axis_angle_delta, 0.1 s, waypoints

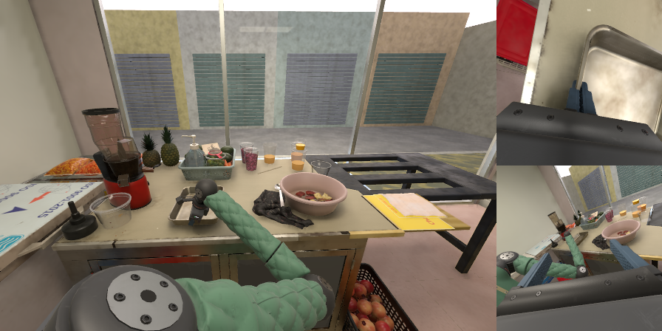R 702 -75 1217, -9 99 -7, 97 7 -21, 110. L 357 802 826, -23 41 -88, 56 80 22, 3. Camera 119 73 1393, 56 73 -38, 79 -61 -1

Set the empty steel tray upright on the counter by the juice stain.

right position: 0.0 0.0 0.0; rotation: 0.06 -0.89 -0.46 0.1
left position: 0.0 0.0 0.0; rotation: 0.80 -0.59 0.08 0.7; gripper: 3.4
